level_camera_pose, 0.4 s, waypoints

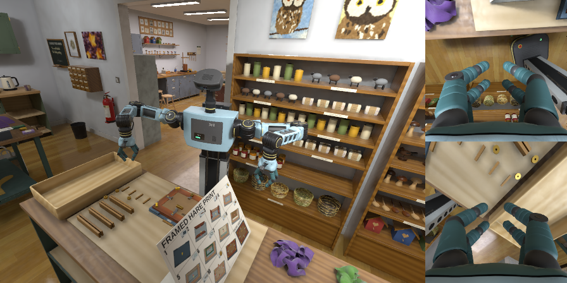R -454 579 989, -2 100 2, -98 -1 -20, 25, tips 18 -21 131, 19 21 131, -19 20 131, -19 -20 131. L 275 575 794, 0 100 0, -82 0 58, 21, tips 18 19 131, 19 -19 131, -19 -19 131, -19 19 131. Base. Camera 787, 2 42 91, 100 -4 0
R386645497498600502402499480025t500500500i500500500m500500500r500500500 L569644448500600500418500558021t500500500i500500500m500500500r500500500 B500500500

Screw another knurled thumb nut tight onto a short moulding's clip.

R368665480489599507423496437028t500499500i500502500m500501500r500498500
